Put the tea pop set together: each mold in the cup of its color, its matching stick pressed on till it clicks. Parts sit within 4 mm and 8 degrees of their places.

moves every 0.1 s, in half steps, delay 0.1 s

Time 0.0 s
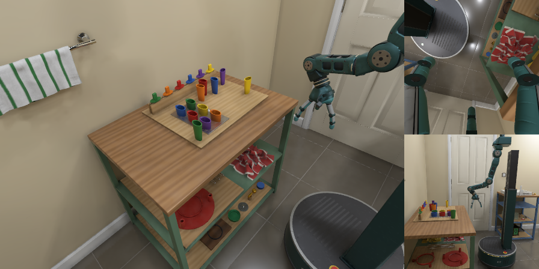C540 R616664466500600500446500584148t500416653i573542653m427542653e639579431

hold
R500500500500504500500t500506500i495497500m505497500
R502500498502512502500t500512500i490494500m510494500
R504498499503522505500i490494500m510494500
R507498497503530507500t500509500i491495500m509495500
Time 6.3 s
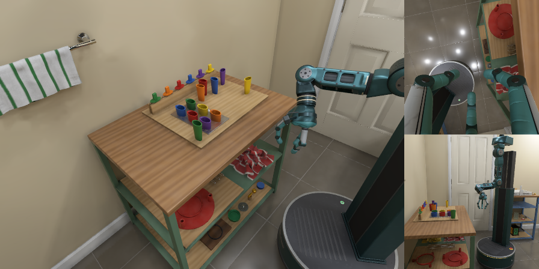C540 R569650412477597488494511599054t500465652i531518652m469518652e633582399

B532498420
B532497418
B533497419
B532498422
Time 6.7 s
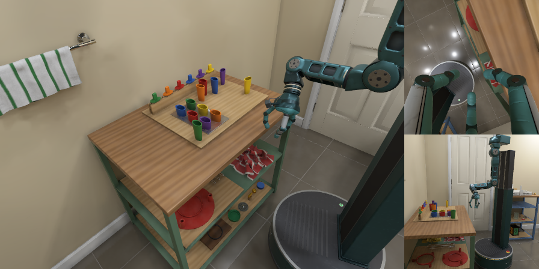C540 R561650434475597493517511598054t500465652i531518652m469518652e621582407

B530498427
B527498430
B525498437
B521499447
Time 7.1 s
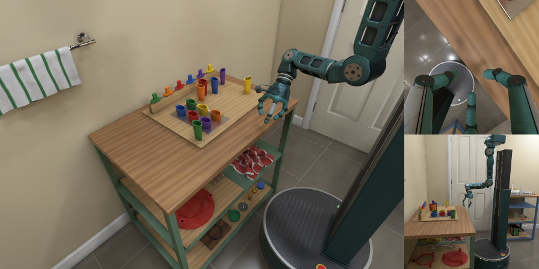C540 R559650456474597499538511592054t500465652i531518652m469518652e612582417

B517499458
B513499468
B509499479
R500500498
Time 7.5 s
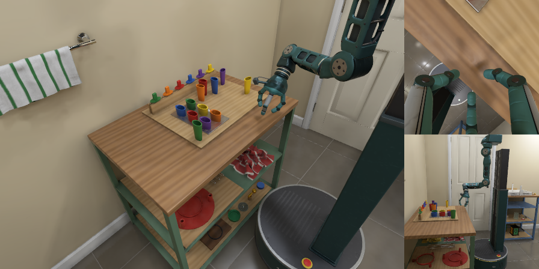C540 R560650469474597502550512586054t500465652i531518652m469518652e607582423

hold
hold
R500498498
hold
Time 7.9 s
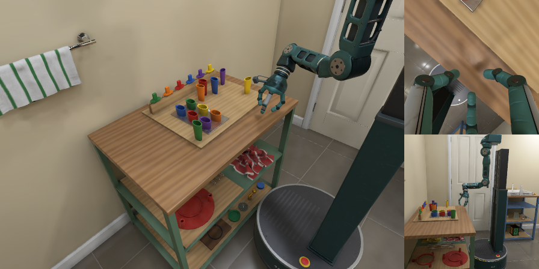C540 R560650471474597502551511585054t500465652i531518652m469518652e607582424

hold
hold
hold
hold
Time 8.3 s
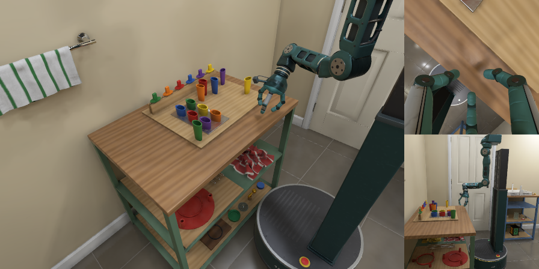C540 R560650471474597502551511585054t500465652i531518652m469518652e607582424

R490484510 B500500500
R478468526
R461450547502502500500
R451438559
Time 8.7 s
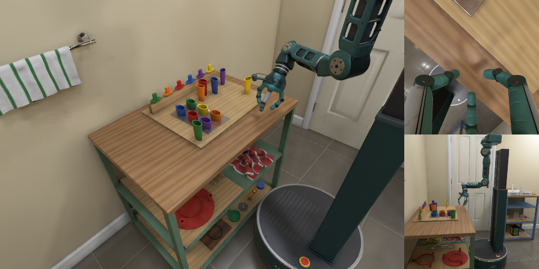C540 R558647473474597503551511585054t500465652i531518652m469518652e606582426

R443430568502502498500
R440430569
R440430569502502500500
R440430569502502500500
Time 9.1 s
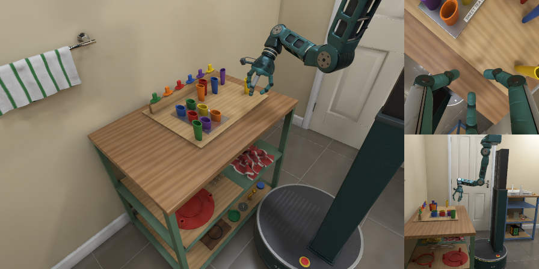C540 R547633486475597504552510585054t500465652i531518652m469518652e600581439

R440430569502502500500
R440432569502502500500
R442432570502502500500
R442432570502502500500
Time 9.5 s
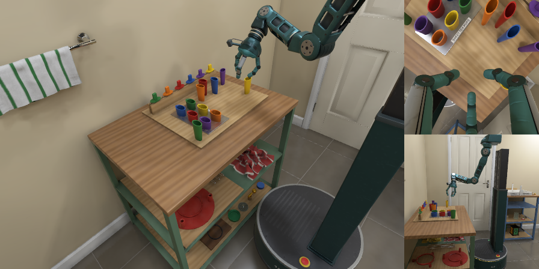C540 R535619501475597506554509584054t500465652i531518652m469518652e590576455

R440430569502502500500
R440430569502502498500
R440432569504502499500
R440432571504502501500
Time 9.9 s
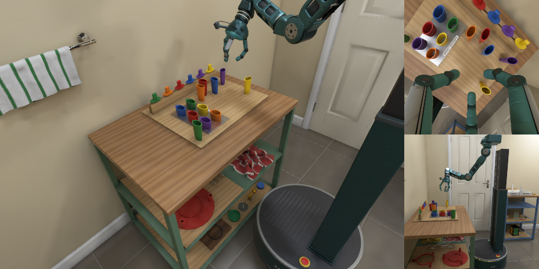C540 R522605515476597507555507583054t500465652i531518652m469518652e579565471

R440434569502502500500
R445438566502502500500
R454452554502502500500
R470468537502502500500
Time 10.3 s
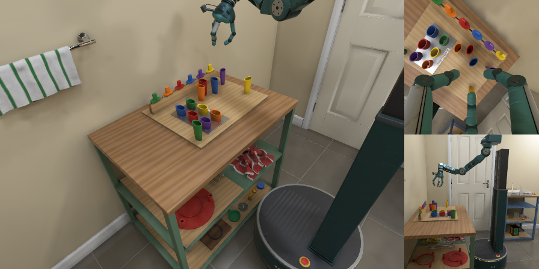C540 R510591530476597509556506583054t500465652i531518652m469518652e569549484

R484484517
hold
hold
hold
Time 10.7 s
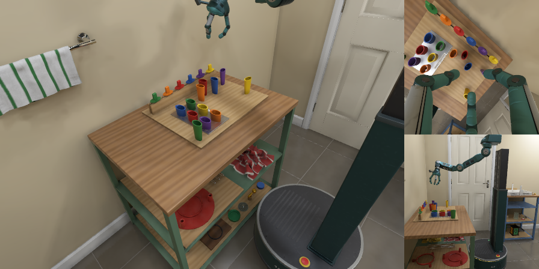C540 R506587535477597510557505582054t500465652i531518652m469518652e565541489

R500504500
R500512500e500512500
R500524500e500524500
R500534500e500536500
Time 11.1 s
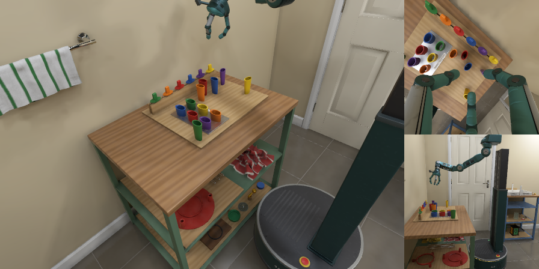C540 R506588534476597510557505582054t500465652i531518652m469518652e565542488

R500542500e500542500
R500552500e500546498
R500554500e500546498
R500550500e500544500
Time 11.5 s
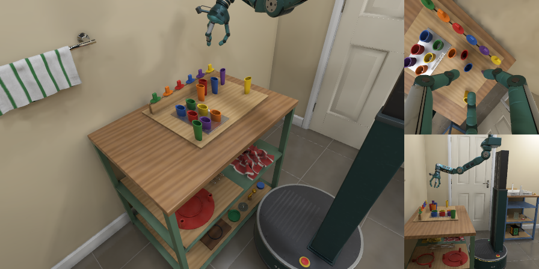C540 R506597534476597510557505582054t500465652i531518652m469518652e565550488

R500544500e500544500
R500544500e500544500
R500540500e500544500
R500540500e500544500
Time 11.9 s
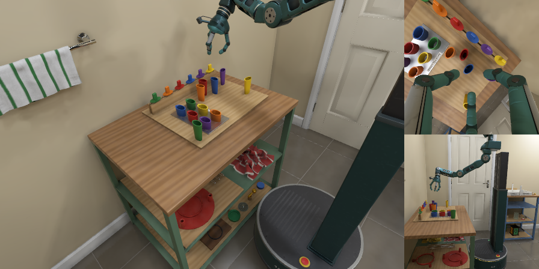C540 R506607534476597510557505582054t500465652i531518652m469518652e565559488

R500542500e500544500
R500544500e500544500
R500544500e500544500
R500544500e500544500
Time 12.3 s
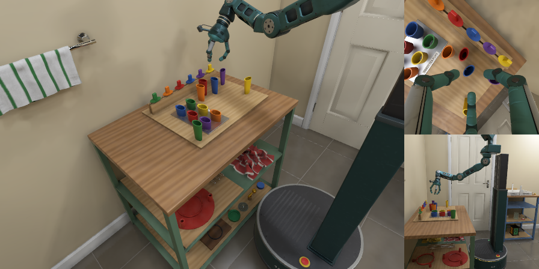C540 R506616534476597510557505582054t500465652i531518652m469518652e565569488

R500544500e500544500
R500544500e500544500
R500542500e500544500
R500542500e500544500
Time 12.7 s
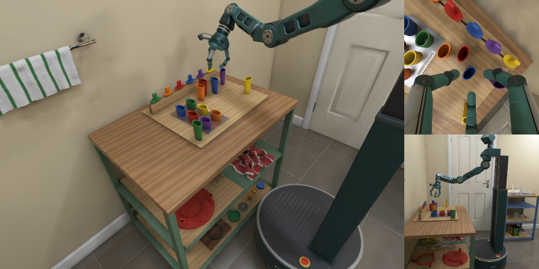C540 R506625534476597510557505582054t500465652i531518652m469518652e565578488

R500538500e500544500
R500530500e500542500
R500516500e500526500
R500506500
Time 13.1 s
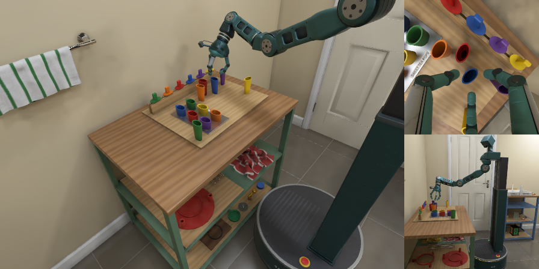C540 R506633534476597510557505582054t500465652i531518652m469518652e565587488

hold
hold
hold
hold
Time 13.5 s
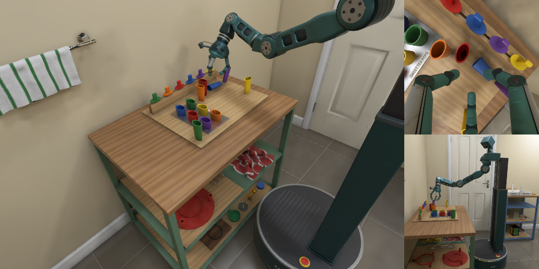C540 R506633535476597510557505582054t500465652i531518652m469518652e565588489

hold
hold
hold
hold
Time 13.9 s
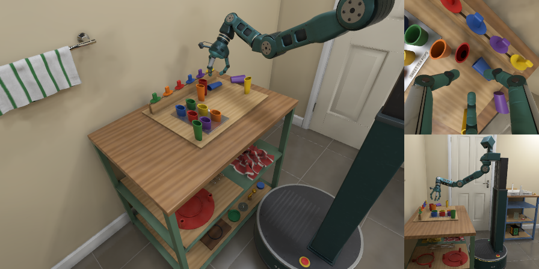C540 R506633535476597510557505582054t500465652i531518652m469518652e565588489

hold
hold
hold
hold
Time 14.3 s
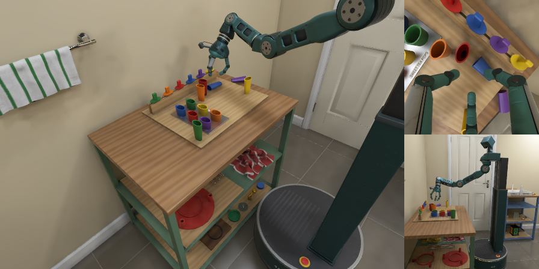C540 R506633534476597510557505582054t500465652i531518652m469518652e565588489

hold
R491490492500502500500
R481480482498506502500
R461484461493512503500
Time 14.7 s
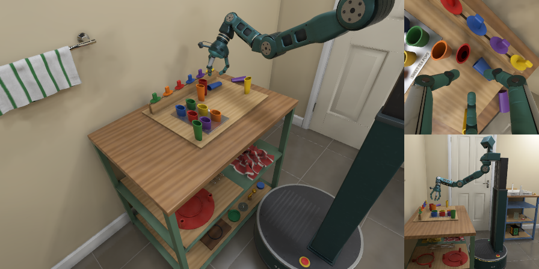C540 R505632534476597510558505582054t500465652i531518652m469518652e565588488

R444496445493514503500
R432508435493516503500
R437516440493514503500
R456524456493512503500
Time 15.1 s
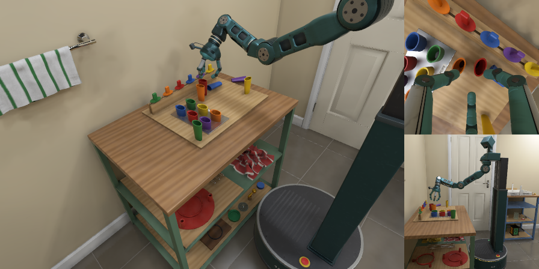C540 R493632522476597508566510575054t500465652i531518652m469518652e561591482

R476524477496508501500
R492516490498504502500
hold
R500500500
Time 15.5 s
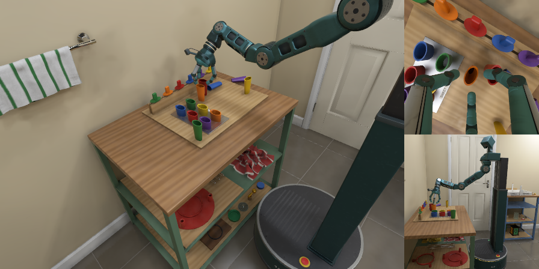C540 R489636517475597507569513571054t500465652i531518652m469518652e559594478

hold
R500504500
R500516502
R500528502t500503500i498499500m502499500
R500536502i497498499m503498499
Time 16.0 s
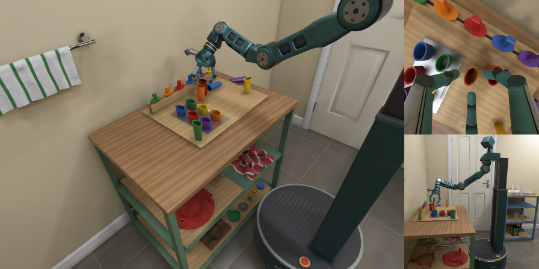C540 R488637517475597506569513571054t500465652i531518652m469518652e559594478

R500540500t500506499i492496498m508496498
R500534500t500503500i497498500m503498500
R500524500i498499500m502499500
R500512500t500505499i495497499m505497499
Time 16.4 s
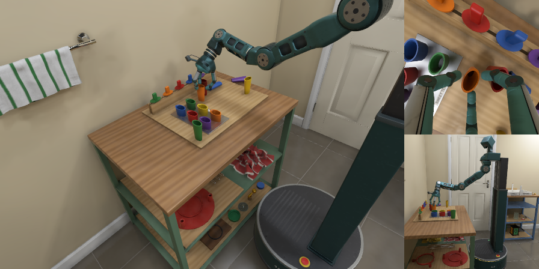C540 R488644518475597506569513571042t500470652i525515651m475515651e559595478

Rt500501500i500500501m500500501
Rt500504499i496498499m504498499
Rt500502501i499500501m501500501
Rt500503501i497498501m503498501
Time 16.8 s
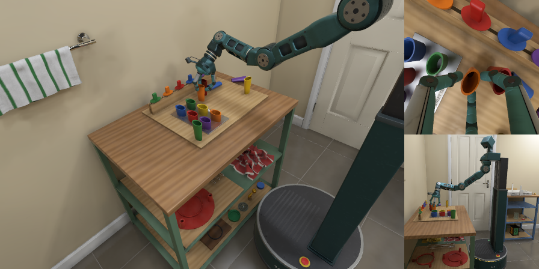C540 R488646518475597507569513571037t500473652i523513651m477513651e559595478

Rt500503501
Rt500499500i497498500m503498500
Rt500502499i498499499m502499499
R500502500t500506498i494497498m505497498
Rt500510497i491495496m509495496
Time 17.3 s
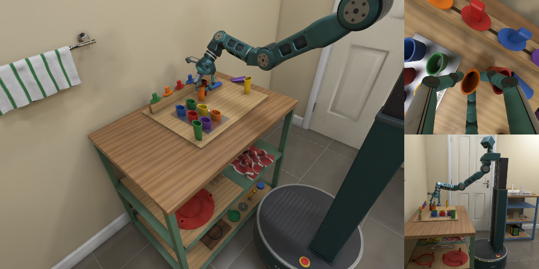C540 R488646518475597507569513571034t500473653i522513653m479512653e559595478

Rt500510496i489494495m510494495
R501490496
R502472492m509495496
R510456473
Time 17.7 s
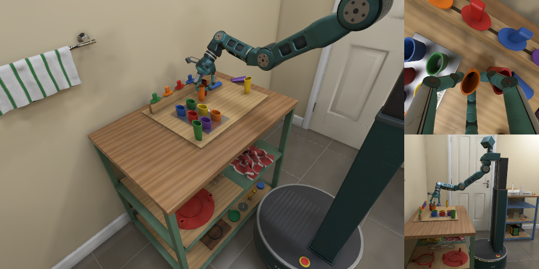C540 R488645517475597507569513571031t500475652i521512652m480511651e560595478

R521450439498502498500t500509497
R533454411
R536460399498502498500
R538468398498502498500
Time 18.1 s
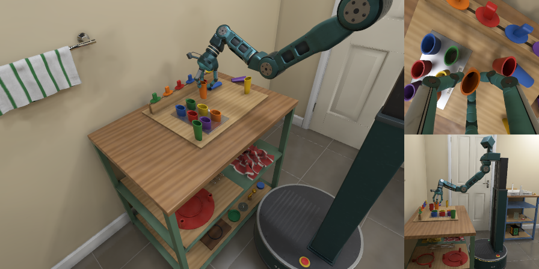C540 R492636507476597506570513571031t500475652i521512652m480511651e563603471

R538472396498502498500
R538478396498502498500
R536486397498502498500
R531500412498502498500i491493496m508495497
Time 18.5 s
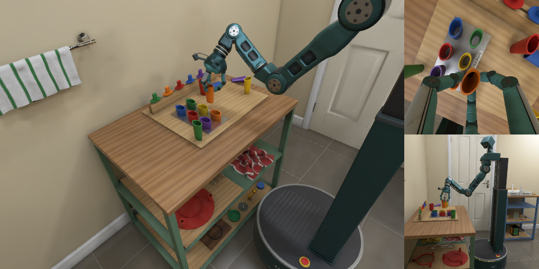C540 R500630485477597507571512570031t500475652i521512652m480511651e568613459

R521518441498502498500i491493496m508494497
R510522471i491493496m508494497
Ri491493496
R500502500i491493496m508494496
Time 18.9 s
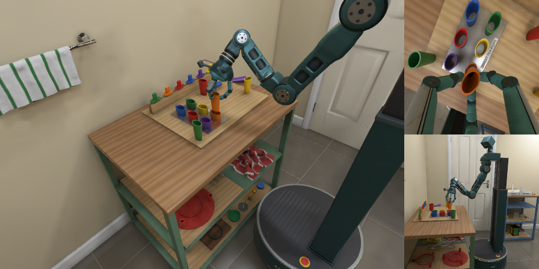C540 R505632472478597507572511568031t500475652i521512652m480512652e573619451

R500500500i491493496m508494496
Ri491493496m508494496
R500508500500498500500i491493496m508494496
R500520500500496502500i491493496m508494496
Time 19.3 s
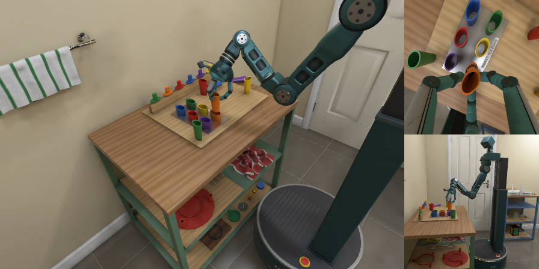C540 R505632472478597506572512568031t500475652i521512652m480511652e573619450

R502532500500496502500i492493496m508494496
R502538500500496502500i492493496m508494496
R500538500i492492496m508494496
R500534500i492492496m507494496
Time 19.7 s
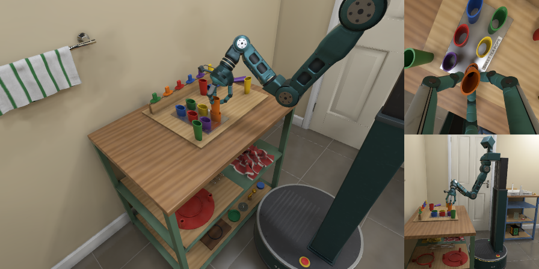C540 R505638472477597506570513570031t500475652i521512652m480511652e576620449

R500526500i492492496m507494496
R500520500i492492496m507494496
R500514500i492492496m507494496
Ri492492496m507494497
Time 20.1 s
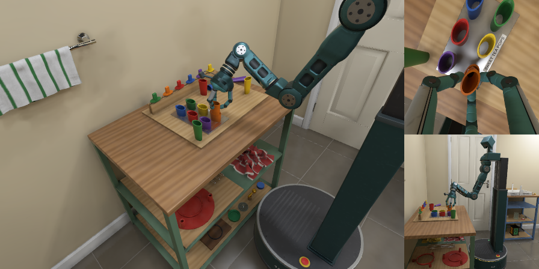C540 R505644472477597505570513571031t500475652i521512652m480511652e578622447

Ri492492496m507494497
Ri492492496m507494497
Ri492492496m507493496
Rt500505498i496496498m504497498
Rt500499500i499500500m500500501
Ri501500500m499501500
Rt500499500i501501500m499501500
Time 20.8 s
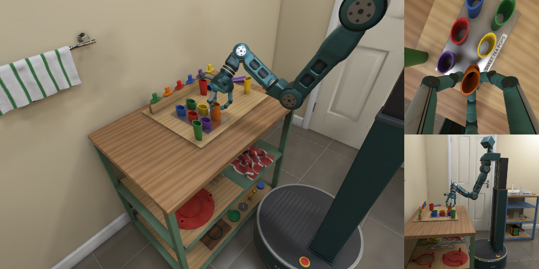C540 R505645472477597506570513571033t500474652i521512652m479512652e578622447

Rt500498500i502501500m498501500
Rt500497500i503502500m497502500
Rt500493500i507504500m493504500
hold
Rt500496500m495503500
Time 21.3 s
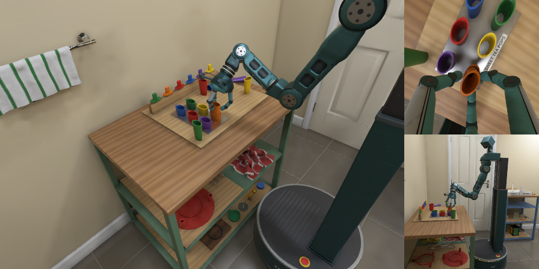C540 R505645472477597505570513571041t500470653i524514652m476514652e578622447

hold
hold
hold
R500488500
R500468500
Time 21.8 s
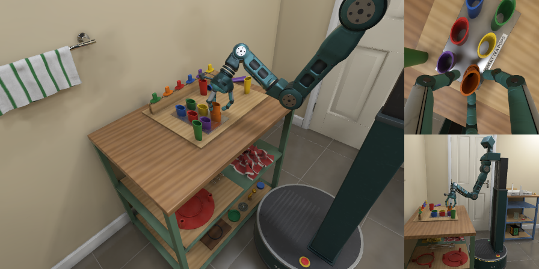C540 R505645472477597505570513571050t500466653i529517652m471517652e578622447

R496454518500506498500
R488452549499514496500
R479462579497522493500t500499500i501501501m499501501
R475480601495526493500
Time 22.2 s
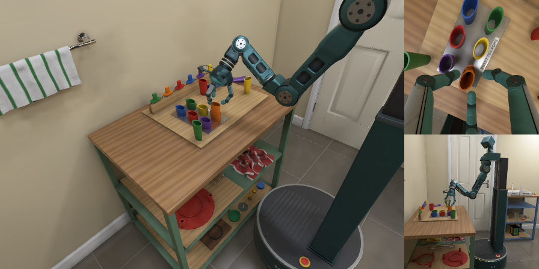C540 R504637476478597507573512567050t500466653i529517652m471517652e574619451

R473494609495528493500i501501500m499501500
R473500611497530493500
R473502609500530492500
R473504609500530492500
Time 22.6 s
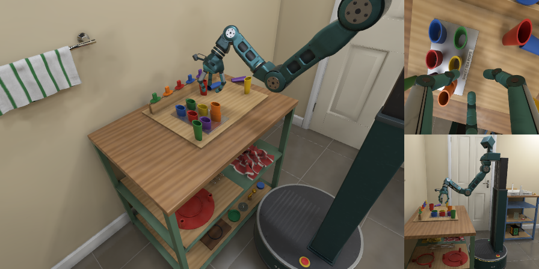C540 R499634498485599507585510551053t500465653i530517652m470517652e566610464

R473506609497528493500
R473508609497528493500
R476508593499524494500
R482508568501518496500
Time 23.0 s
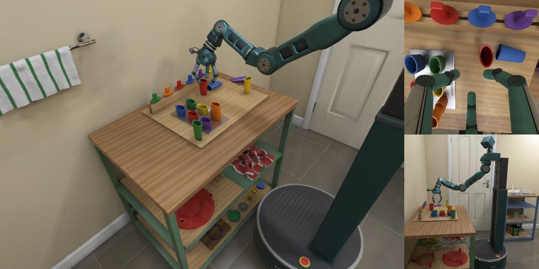C540 R494636520493600506594505533053t500465653i530517652m470517652e559596476

R489508541502512498500
hold
hold
hold
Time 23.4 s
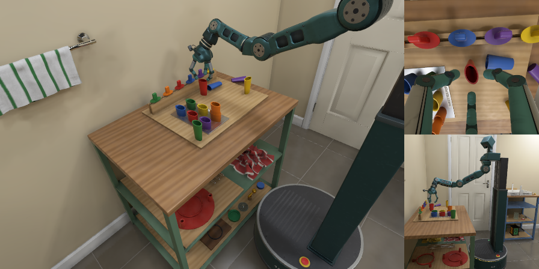C540 R491637530496600507597503523053t500465653i530517652m470517652e555586482

hold
hold
R498512500
R498524500t500503500i498499500m502499500
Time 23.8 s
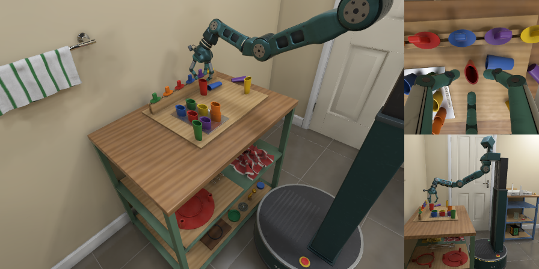C540 R491637530495600508597503524053t500465653i530517652m470517652e556587482

R498532498t500503499i497498499m503498499
R500530500t500506498i493496498m507496498
R500526500t500503500i497498500m503498500
R500520500t500501500i499499500m501499500
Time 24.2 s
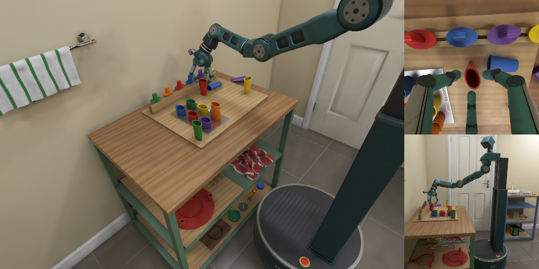C540 R491643530495600507597503524046t500468652i527516651m473516651e556587481

R500512500500500502500t500504499i496497499m504497499
Rt500499500i500500501m500500501
Rt500503499i497498499m503498499
Rt500499501i501501501m499501501
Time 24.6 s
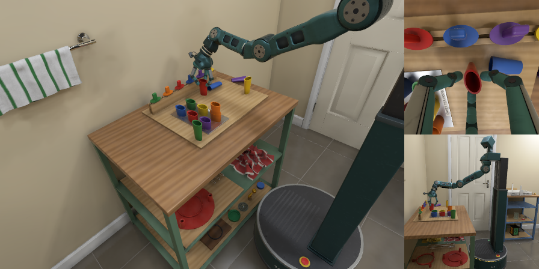C540 R491646530495600507597504524038t500472651i524514651m476514651e556587481

Rt500502501i497498501m503498501
Rt500502501i498499501m502499501
Rt500503501i497498501m503498501
Rt500504500i496498500m504498500
Rt500505500i496497500m504497500
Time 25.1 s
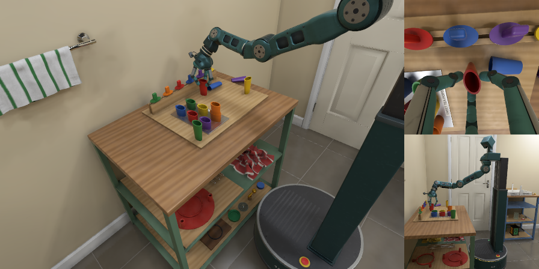C540 R491646530495600507597504524035t500474652i522513652m478513652e556587481

Rt500501500i499499500m501499500
Rt500503499i495497498m505497498
R500500500t500507497i490494495m509495495
Rt500509496i487493494m512493494
R500496500
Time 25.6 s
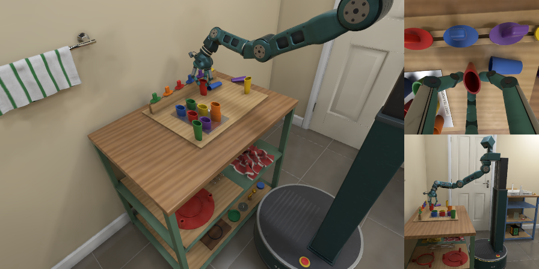C540 R491645530495600507597504524031t500476652i521512653m480512652e556587481

R501480496
R499462487
R491452457500504500500
R481452424498508500500
